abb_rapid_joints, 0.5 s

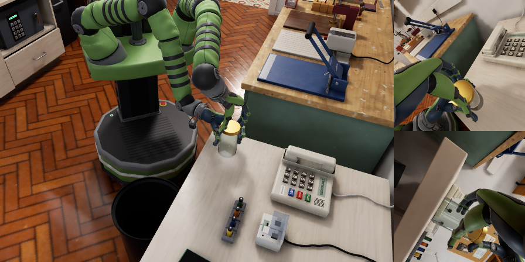R joints -42 73 -23 98 6 -69 -87, 765 103 817, 98 -19 0, 19 98 1, 72, tips 15 -2 145, 23 85 144, 6 85 144. L joints -19 68 2 43 -50 99 127, 760 110 878, 1 0 -100, 18 -98 1, 72, tips 15 2 145, 24 -86 144, 6 -86 144. Torso joints 371. Camera 1476 -348 1621, -67 31 -68, 39 92 4
T_ROB_R: MoveAbsJ [-41.8,73.2,-22.6,98.3,6.3,-68.7,-87.2], vmax, fine, tool0;
T_ROB_R: g_MoveTo 72.2;
T_ROB_R: Set_thumb [14.6,-2.3,145.3];
T_ROB_R: Set_index [23.3,84.5,143.9];
T_ROB_R: Set_middle [6.1,85.3,143.8];
T_ROB_L: MoveAbsJ [-19.4,68.2,1.6,42.6,-50.2,99.4,127.4], vmax, fine, tool0;
T_ROB_L: g_MoveTo 72.3;
T_ROB_L: Set_thumb [15.4,1.6,144.8];
T_ROB_L: Set_index [23.5,-85.6,144.1];
T_ROB_L: Set_middle [5.9,-85.9,144.3];
Set_torso [371.2];

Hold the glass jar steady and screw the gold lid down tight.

T_ROB_R: MoveAbsJ [-41.7,73.2,-22.7,98.2,6.4,-68.5,-87.2], vmax, fine, tool0;
T_ROB_R: g_MoveTo 57.2;
T_ROB_R: Set_thumb [15.7,21.7,148.3];
T_ROB_R: Set_index [21.2,63.1,139.9];
T_ROB_R: Set_middle [6.1,71.4,141.8];
T_ROB_L: MoveAbsJ [-19.3,68.5,1.5,43.1,-50.1,98.7,127.8], vmax, fine, tool0;
T_ROB_L: g_MoveTo 53.2;
T_ROB_L: Set_thumb [15.9,-30.5,148.5];
T_ROB_L: Set_index [21.4,-63.9,139.9];
T_ROB_L: Set_middle [5.9,-72.6,141.5];
